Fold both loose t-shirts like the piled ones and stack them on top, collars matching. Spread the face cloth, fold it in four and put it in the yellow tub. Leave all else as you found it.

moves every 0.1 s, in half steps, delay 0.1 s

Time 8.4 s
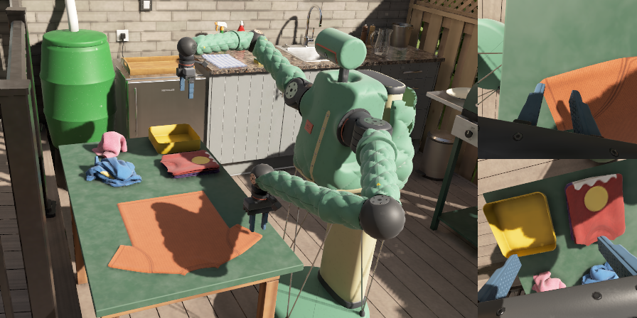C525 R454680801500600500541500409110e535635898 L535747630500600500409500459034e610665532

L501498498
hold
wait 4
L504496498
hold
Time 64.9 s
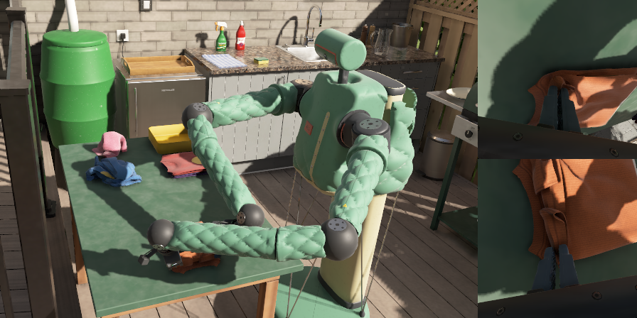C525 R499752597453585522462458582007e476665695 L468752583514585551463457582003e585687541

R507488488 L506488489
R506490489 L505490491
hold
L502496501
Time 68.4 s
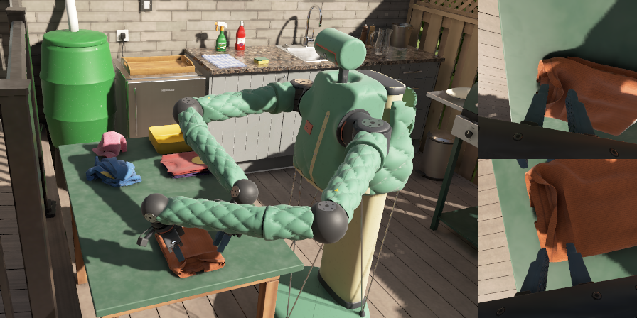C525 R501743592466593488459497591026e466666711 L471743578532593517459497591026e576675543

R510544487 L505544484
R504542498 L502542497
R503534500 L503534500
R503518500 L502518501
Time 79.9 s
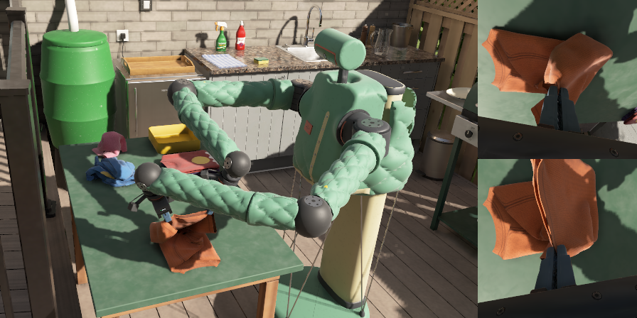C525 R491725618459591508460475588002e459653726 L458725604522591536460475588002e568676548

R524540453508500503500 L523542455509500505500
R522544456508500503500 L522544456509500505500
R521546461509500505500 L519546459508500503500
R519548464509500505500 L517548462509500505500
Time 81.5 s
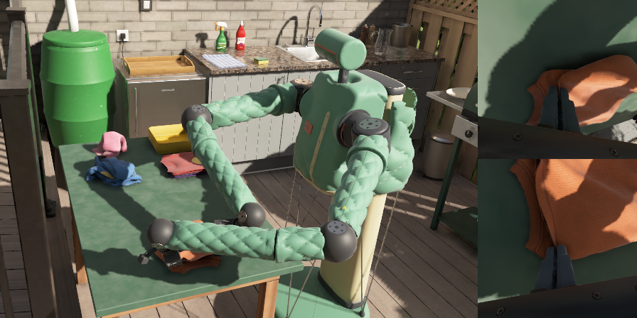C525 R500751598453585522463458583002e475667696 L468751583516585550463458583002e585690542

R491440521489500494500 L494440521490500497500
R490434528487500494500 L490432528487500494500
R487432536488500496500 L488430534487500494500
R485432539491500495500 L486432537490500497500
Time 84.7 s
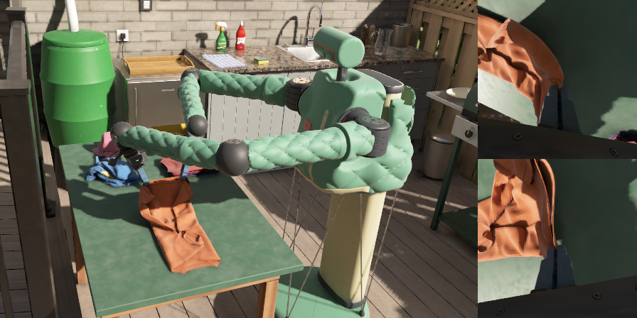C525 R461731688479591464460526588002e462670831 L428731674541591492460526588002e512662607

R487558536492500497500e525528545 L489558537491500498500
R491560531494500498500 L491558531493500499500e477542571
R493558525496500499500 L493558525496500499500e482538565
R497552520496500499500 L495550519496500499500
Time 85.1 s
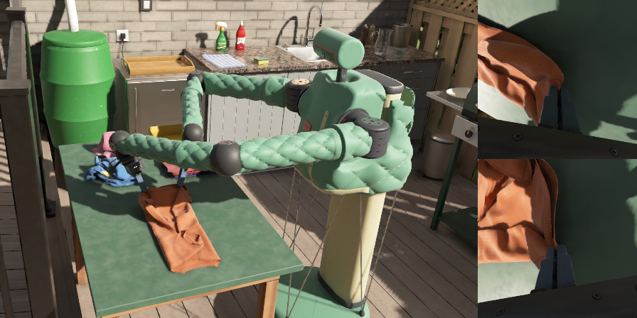C525 R457744696481589459461532586002e467676842 L425744681544589487461532586002e507670619

R499546514 L499546514
R498532509498500499500 L500532510
R500516503498500499500 L502516504
hold
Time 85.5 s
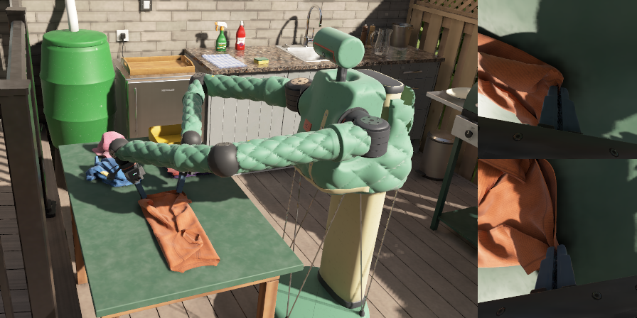C525 R456753699482589457461534586002e470680846 L424753684544589485461533586002e505674626

L504496498498500499500
hold
hold
hold
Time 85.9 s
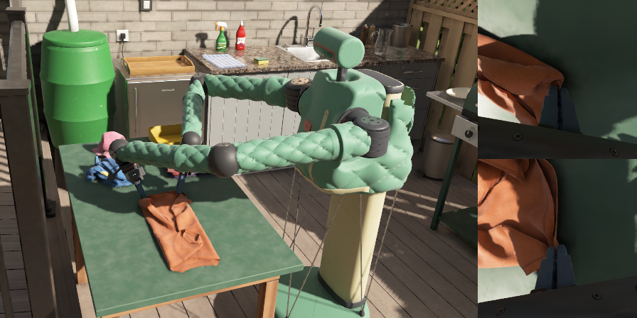C525 R456753699482588457461534586002e470680846 L424753684545588485461534586002e505675626

hold
R504496498 L502496497
R505496494 L505496494
hold
hold
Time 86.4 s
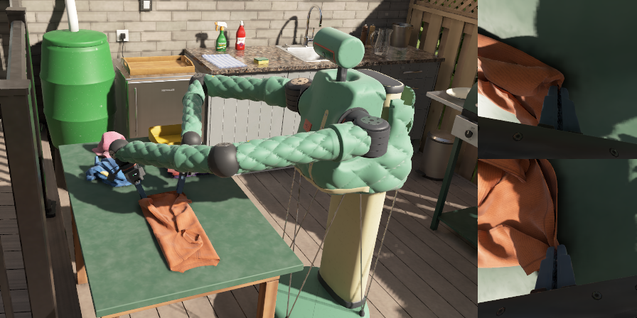C525 R457753698482588457461534586002e470680846 L425753684545588485461534586002e505674626

hold
R499496507500500500526 L499496507500502500525
R498496512 L498494512
R500496510 L500496510
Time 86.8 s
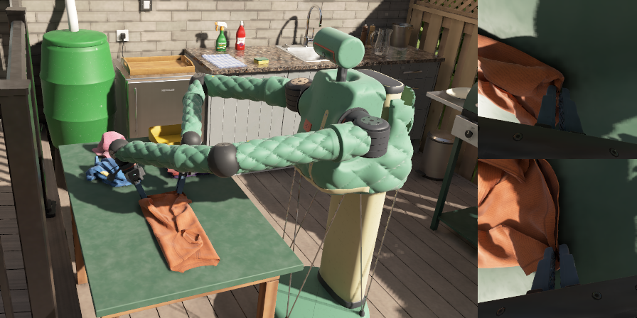C525 R456753699482588457461534586019e470680846 L424753685545588485462534586017e505674626

L502496501
hold
hold
R498484512503502502500 L496484512503500502500
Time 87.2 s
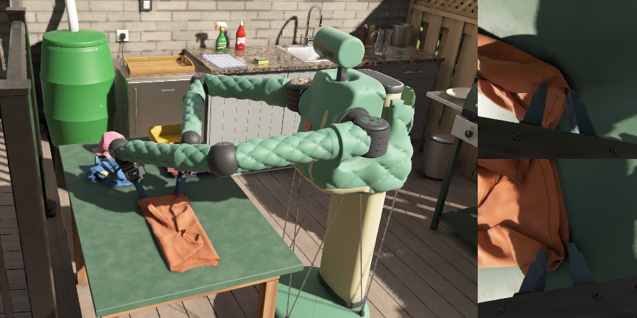C525 R456753700482588457461534586028e471680847 L424753685545588485462534586027e505674628

R496468525506502505500 L487466523508500506500
R504448521514500508500 L484444513514500508500
R516436505521500509500 L485428490521498509500
R528436487525500510500e464470449 L488426470525498510500
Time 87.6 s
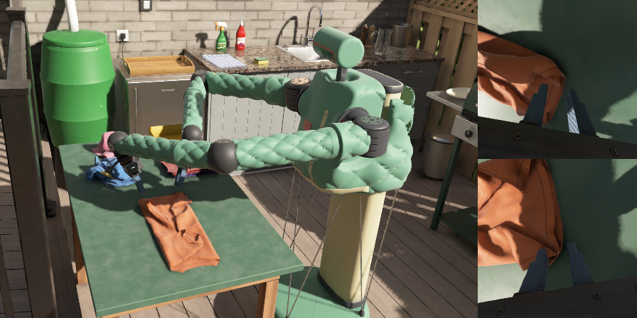C525 R456746704478590462460527588028e472677849 L421745688541591491461527588027e505672627

R532444479525500510500e460466441 L491432460525500510500
R538456471521500509500 L497442452521500509500
R542464467518500506500 L503450444517500508500
R541476461513500506500 L510464439513500506500
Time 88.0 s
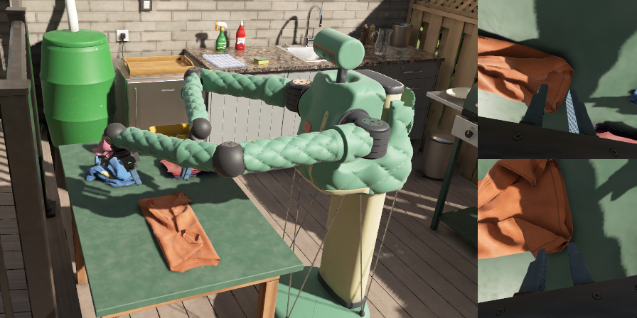C525 R462736699472593477459510591028e465670837 L419732679534594506459509591027e509668614

R539482457512500504500 L512474436512500504500
R534488460511500506500 L513482442510500503500
R526492467508500503500e478494444 L512490456508500503500
R516496482504500501500 L509494476
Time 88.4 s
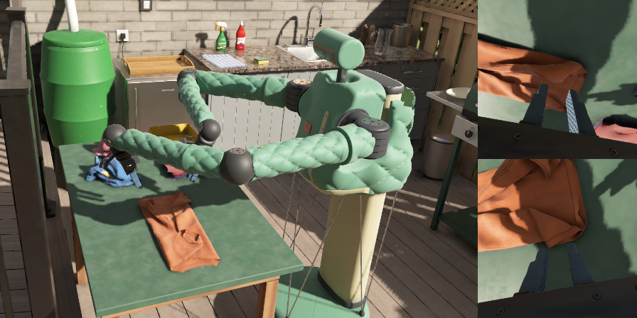C525 R469733692469594485459501591028e458668822 L421728667531594513459501591027e515667601

hold
hold
hold
R502498494503492500500 L508498503
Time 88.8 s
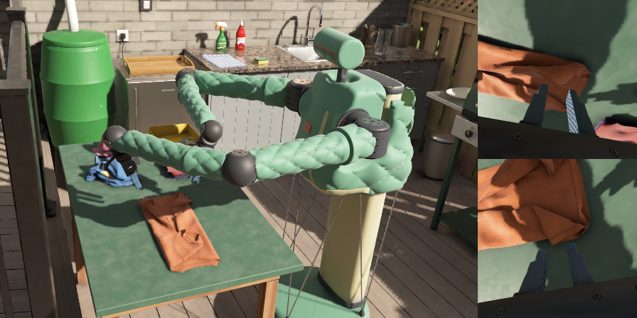C525 R471733690469594486459500591028e457667819 L421728665531594514459500591027e517667598

R503498492505484497500 L512498507500500503500
R503500490508474493500 L517500511
R505500491510468490500 L519502515498500503503
R503502492510466490500 L518506516
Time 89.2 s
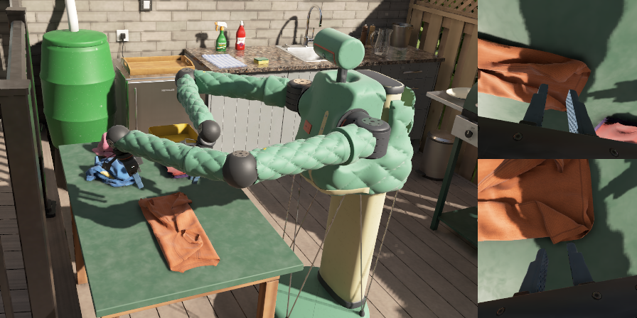C525 R471733689474595486447498585028e456667818 L423728667530595514459499591027e518667597

R502504491510466490500 L518510516499500504500e497510508
R502508491510468490500 L517514514e495510506
R502508491512466492500e494502485 L518516512500500503500
R502514494512466492500e494502485 L516520512499500502500
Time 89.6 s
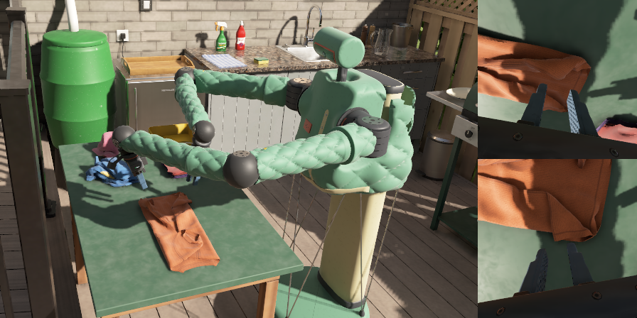C525 R471735687484598488429496570028e456665816 L426731671527595513459499591030e518667595

R501508493510466490500 L513516513498500503503
R504516495510466490500 L514524511
R502516494510466490500 L514526511499500504500
R501518496512466492500 L514526508
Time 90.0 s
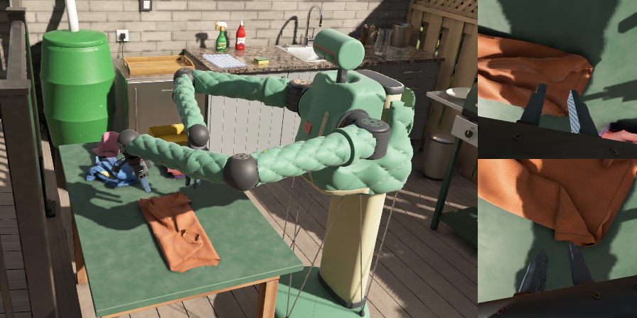C525 R470738686492599493413497550028e455665813 L429736673526596512459500591033e519669595

R501522496512466492500 L514530508499500504500
R501526498509468492500 L512534507
R501534498507468495500 L511538509
R501544498504472498500e496520486 L508546506
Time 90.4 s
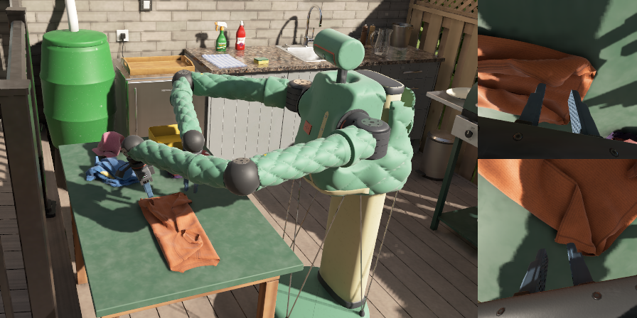C525 R470743686500600499404500528028e454667809 L431743675524596511459500591033e519672594

R500554497500476500500e498528483 L508552506
R501550498500482500500e499528489 L508546503
R501538498500488500500e499526492 L506534502
R501518498e499518492
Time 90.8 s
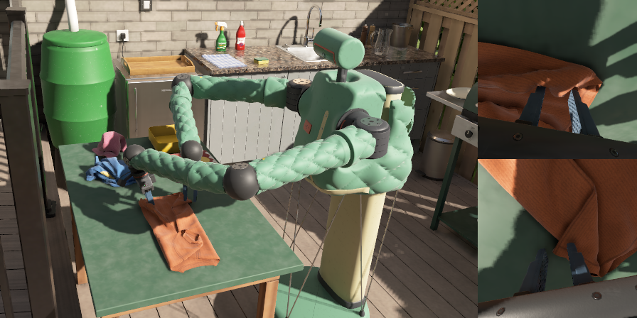C525 R470754686500600500401500512028e453671807 L432753676524596511459500591033e519677595

R501504498499498502500e499508494 L503502500
L501496498
hold
R503498500
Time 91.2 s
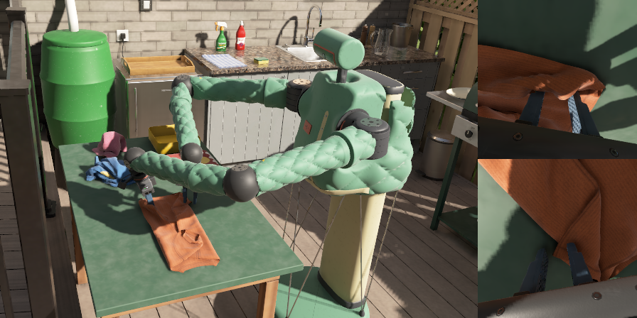C525 R470756685500600500401500510028e453672807 L432755676524596511459500591033e519679595

hold
hold
R502502501 L504496498499500502500
R500504500501498498500 L502496497
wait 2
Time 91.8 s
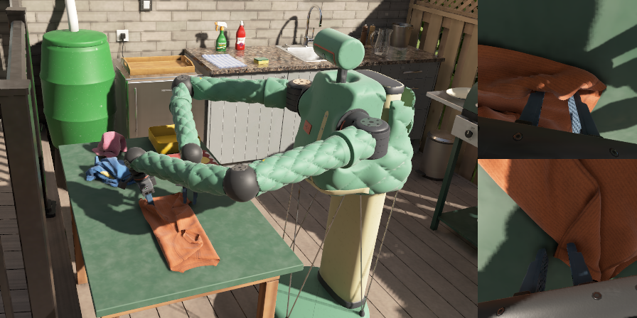C525 R469756686500600500401500510028e453672807 L432755676523597511459500591033e519678595

R503500500
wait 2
R500500500500500500494 L503496500500500500494
R497500500500500500489 L503496500500500500490
R497500500 L503498500500500500490
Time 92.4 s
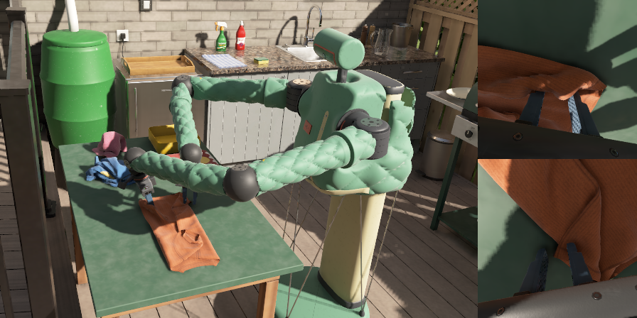C525 R469756686500600500400500510028e453672807 L432755676523597511459500591033e519678595

R497500500500500500494 L503498500500500500490
hold
R497500500500500500497 L503496500500500500490
R497500500 L503496500500500500494
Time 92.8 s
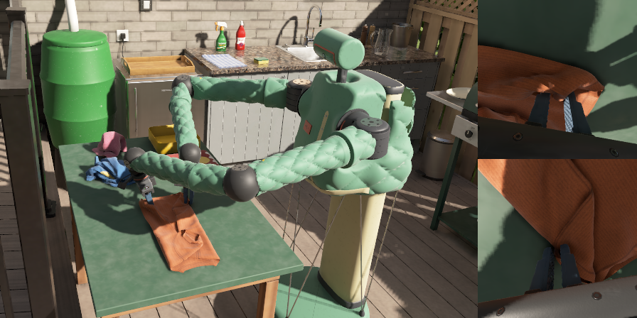C525 R468756686500600500400500510011e453672808 L432755676524597510459500591014e519678595

R497500500502500501495 L503496500499500502493
R497500500
R497500500
hold
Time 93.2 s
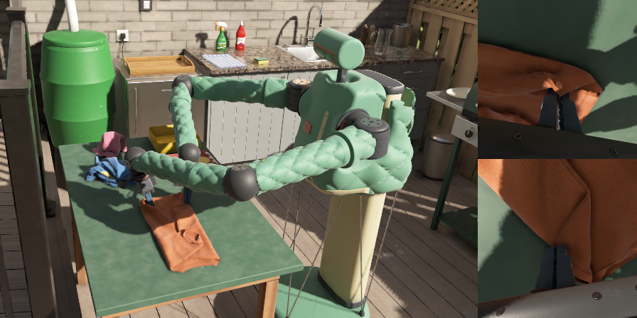C525 R467756686500600500400500510002e453672807 L432755676523597510459501591004e519678595

hold
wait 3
R503496500 L503482500497500498500
R503492500 L505466504492500497500
R503484500 L504456511489500494500
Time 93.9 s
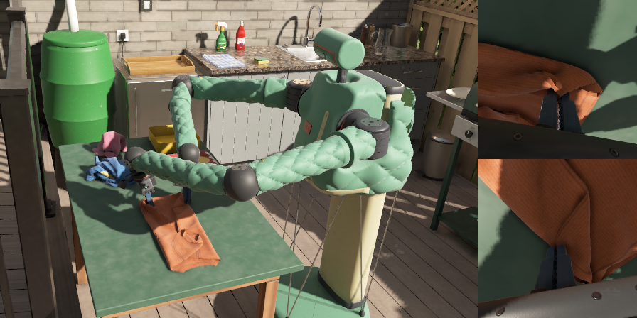C525 R467756686500600500400500510002e453672808 L432754676524597509459501591004e519678596

R504478501500502500500 L506460518485500493500
R504472501 L504470524483500492500
R502466501 L505484529481502492500
R495462503498500499500 L505498532479500491500
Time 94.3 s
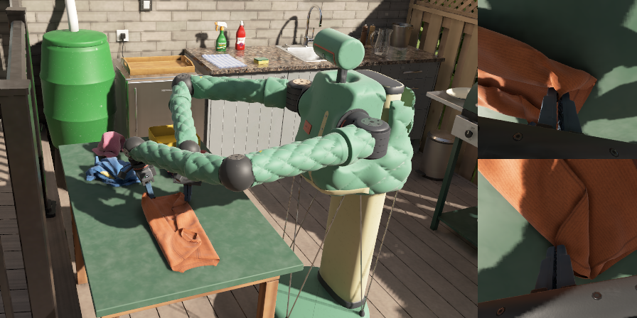C525 R467753686500600500401500511002e454671808 L432747680528596500459512591004e515672602

R491462505497502500500 L504506537477500490500
R487468507492508501500 L501516534481500492500
R489474504489512501500 L500520526485500493500
R490482503489512501500 L500520513490500497500
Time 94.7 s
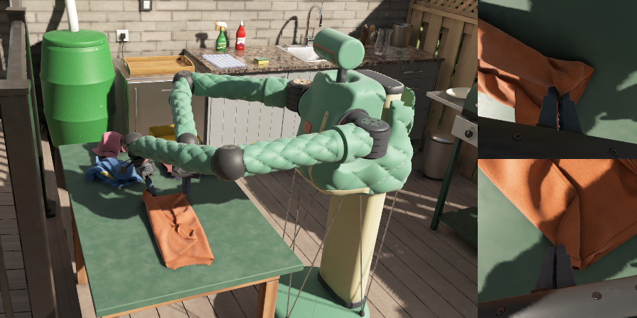C525 R465746687500600498401500513002e454668812 L432749687535593486461528588004e509670615

R493488502493508502500 L501516506492500497500
R497494500496504502500 L502508501
hold
hold
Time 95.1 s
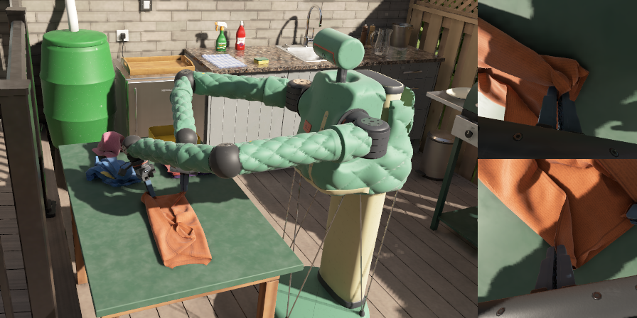C525 R463743688499600492402500519002e456668816 L432753689538591481462534586004e507672620

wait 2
L503498500
hold
L503500500
hold
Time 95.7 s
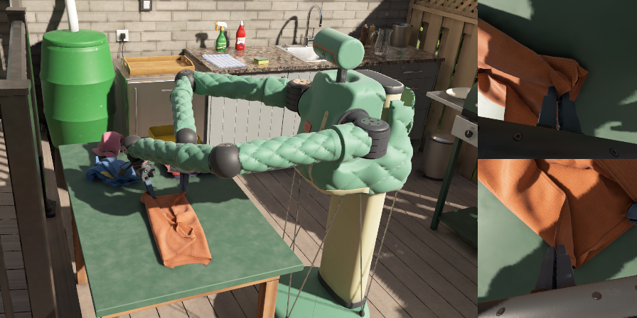C525 R463744688499600491402500519002e456668817 L432753689538591481462534586004e507672621

hold
hold
L502494504499500502521
L502494507
hold
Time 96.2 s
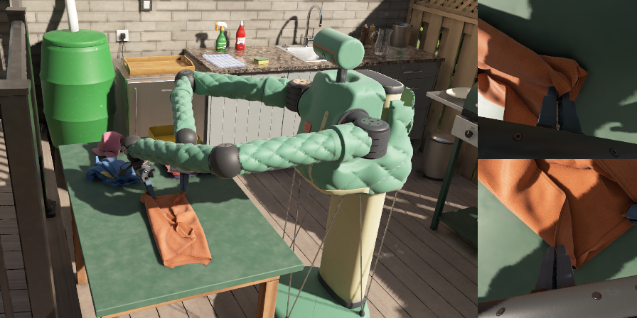C525 R463744688499600491402500519002e456668817 L432753689537591481462534586004e507672621

hold
hold
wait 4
L503494500
hold
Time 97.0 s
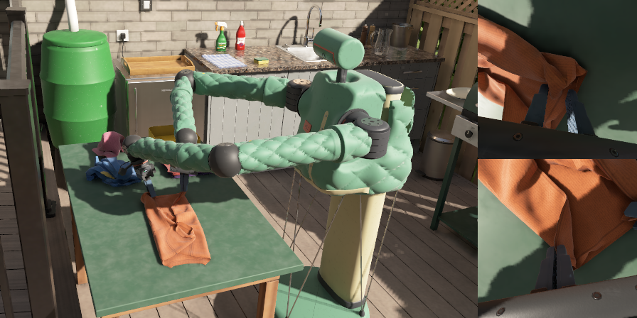C525 R463744688499600491402500519002e456668817 L432753690537591480461534586025e507672621

hold
hold
R500494500500502497500 L501484506504500501500
R499492502499504494500 L496470512510498500500
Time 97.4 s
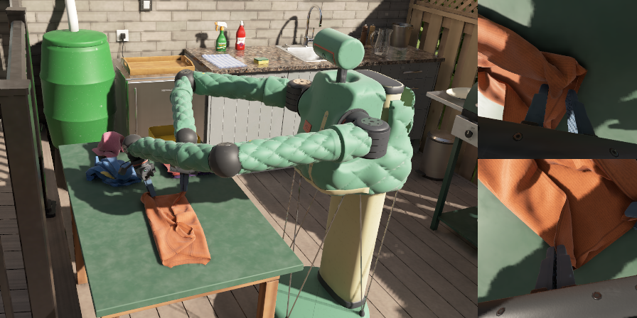C525 R463744688499600491402500519002e456668817 L432752690537591481461534586025e507672621

R495492503498506493500 L491458511516498500500
R492494507497506490500 L488454506518498499503
R489496507499506489500 L481452495517498501500
R488496506500504487500e502506501 L472456483516498502500
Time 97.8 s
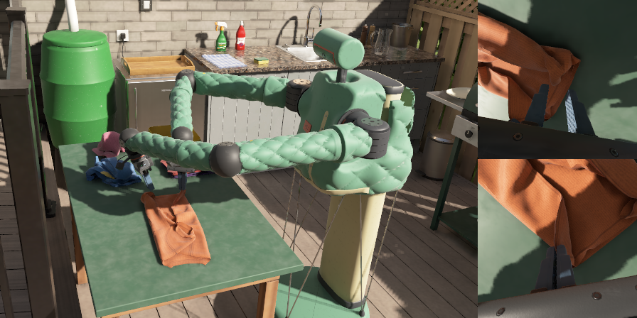C525 R461743689504599490403507523002e457669819 L429744692537592491460525588025e507670620

R488498506500504490500e500502500 L468462472518500504500
R485500506500504490500 L463466466518500504500e500506503
R485502509500506487500e502514504 L464472461516500502500
R480496509501506486500e502518504 L464468461515500504504
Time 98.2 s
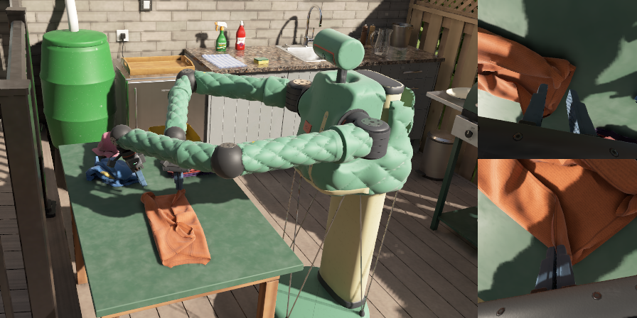C525 R458743691512599490404514525002e457668820 L422737686535594502460513591028e508670616

R479512514500504484500e501530498 L469482455512500504500
R470510512501504483500 L468480450511500506500
R469516514501506483500 L476486450511500506500
R469520514501506483500 L482490455509500505500
